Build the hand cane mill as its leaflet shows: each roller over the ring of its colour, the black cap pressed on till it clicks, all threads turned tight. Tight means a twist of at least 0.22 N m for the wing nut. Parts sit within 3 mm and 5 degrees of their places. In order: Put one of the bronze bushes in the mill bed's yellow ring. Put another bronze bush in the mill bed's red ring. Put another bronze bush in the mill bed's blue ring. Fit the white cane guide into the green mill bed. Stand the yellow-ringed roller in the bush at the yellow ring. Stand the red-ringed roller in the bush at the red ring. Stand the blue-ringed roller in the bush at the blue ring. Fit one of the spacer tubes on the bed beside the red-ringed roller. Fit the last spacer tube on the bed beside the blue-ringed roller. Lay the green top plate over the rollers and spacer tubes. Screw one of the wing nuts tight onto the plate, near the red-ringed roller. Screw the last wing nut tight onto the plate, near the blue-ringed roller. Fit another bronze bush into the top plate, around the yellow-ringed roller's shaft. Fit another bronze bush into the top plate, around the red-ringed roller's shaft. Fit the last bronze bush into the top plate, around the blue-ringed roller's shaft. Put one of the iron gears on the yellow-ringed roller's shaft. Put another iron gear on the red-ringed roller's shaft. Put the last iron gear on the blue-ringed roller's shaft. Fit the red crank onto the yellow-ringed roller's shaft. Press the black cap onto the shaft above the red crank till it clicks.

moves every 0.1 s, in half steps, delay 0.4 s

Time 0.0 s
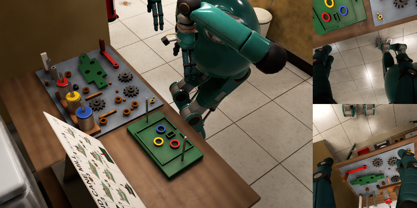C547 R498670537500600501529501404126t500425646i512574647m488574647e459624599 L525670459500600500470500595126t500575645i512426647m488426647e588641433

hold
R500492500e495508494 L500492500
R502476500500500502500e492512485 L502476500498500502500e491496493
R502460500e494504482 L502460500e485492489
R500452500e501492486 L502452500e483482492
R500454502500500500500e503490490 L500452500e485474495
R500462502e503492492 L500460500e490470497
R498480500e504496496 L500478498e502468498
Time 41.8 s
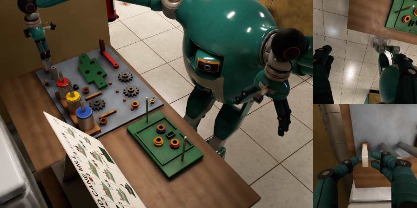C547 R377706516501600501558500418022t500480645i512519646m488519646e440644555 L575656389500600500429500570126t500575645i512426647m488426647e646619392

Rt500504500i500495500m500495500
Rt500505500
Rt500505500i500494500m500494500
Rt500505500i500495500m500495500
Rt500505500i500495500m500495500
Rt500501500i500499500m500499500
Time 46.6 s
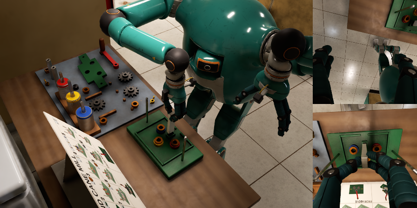C547 R517696423499600500560500420006t500487645i512511646m488511646e464640476 L575656389500600500429500570126t500575645i512426647m488426647e646619392

R500510500
R502510500
R500510500
R500510502
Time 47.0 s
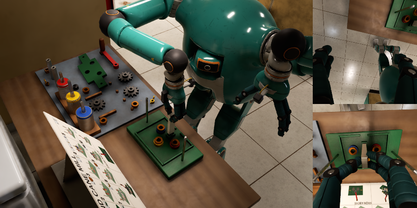C547 R516697423501600500560499420006t500487645i512511646m488511646e463641476 L575656389500600500429500570126t500575645i512426647m488426647e646619392

R500510502
R500510500
R500512500
R500510500
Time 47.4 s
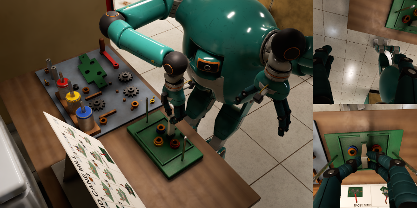C547 R517699423501600500561499420006t500487645i512511646m488511646e463642476 L575656389500600500429500570126t500575645i512426647m488426647e646619392

R500508500
R500506500
hold
R500500500
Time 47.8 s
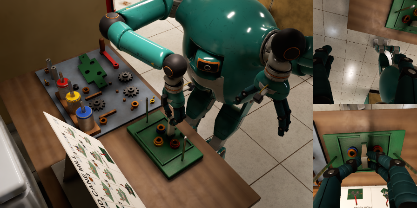C547 R517702423501600500561499420006t500487645i512511646m488511646e463643476 L575656389500600500429500570126t500575645i512426647m488426647e646619392

hold
Rt500513494i500490496m500490496
Rt500504498i500497499m500497499
R500498500t500499500i500501500m500501500
R500496500t500498500i500502500m500502500
R500492500t500497500i500503500m500503500
R500478500t500496500i500504500m500504500
R496460500t500488500i500512500m500512500
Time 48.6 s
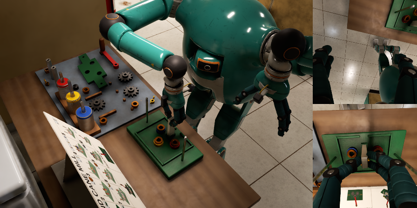C547 R517702423501600500561499420008t500486645i512512647m488512646e463644476 L575656389500600500429500570126t500575645i512426647m488426647e646619392

R478440506500506500500t500481500i500520500m500520500
R455432514500512500500t500477500i500524500m500524500
R422440524500514500500
R394454530500518500500
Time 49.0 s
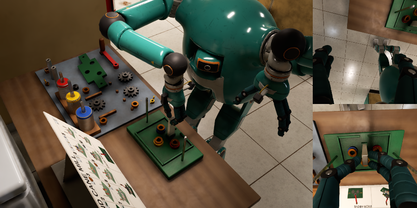C547 R516697423501600500561499420019t500481645i512517647m488517647e463641476 L575656389500600500429500570126t500575645i512426647m488426647e646619392

R381470534502520500500e447486576
R379476534502520500500e453486577
R377478536500518502500e459490576
R377478538500518502500e467494572
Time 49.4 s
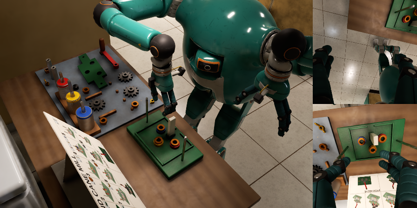C547 R500685427501600499551499414063t500459645i512539647m488539647e455635487 L575656389500600500429500570126t500575645i512426647m488426647e646620392

R379478538502520502500e473494571
R379476538500520502500e480490562
R379478538500520500500e484492558
R379478540500520500500e489490547
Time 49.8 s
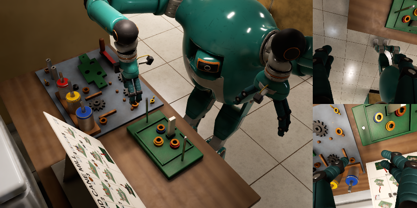C547 R473679435501600500538499408065t500458645i512541647m488541646e445633504 L575656389500600500429500570126t500575645i512426647m488426647e646620392

R380486542502518502500
R381496540500518502500
R399532534500518502500
R422562526500516502500
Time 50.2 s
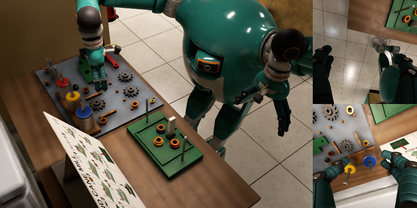C547 R450675443501600500525499403065t500458645i512541647m488541646e442632515 L575656389500600500429500570126t500575645i512426647m488426647e646620392

R455582514500510502500
R486584503500504502500
R500570498
R502548498e498514502
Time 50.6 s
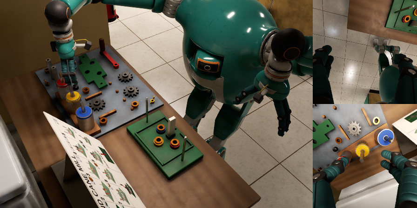C547 R424680452501600500511500401065t500458645i512541647m488541646e440635524 L575656389500600500429500570126t500575645i512426647m488426647e646620392

R502526500
hold
hold
hold
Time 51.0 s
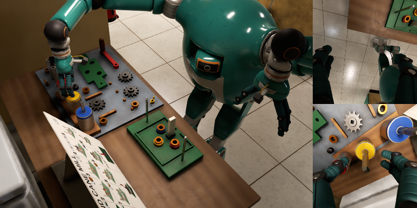C547 R423696452500600500509500400065t500458645i512541647m488541646e439641525 L575656389500600500429500570126t500575645i512426647m488426647e646620392

R500510498
R500524498
R500534498
R500536500
R500532500
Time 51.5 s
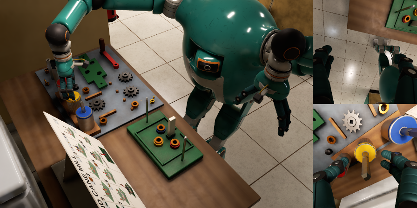C547 R423697452500600500509500400065t500458645i512541647m488541646e439642525 L575656389500600500429500570126t500575645i512426647m488426647e646619392

R500524500
R500512500
hold
hold
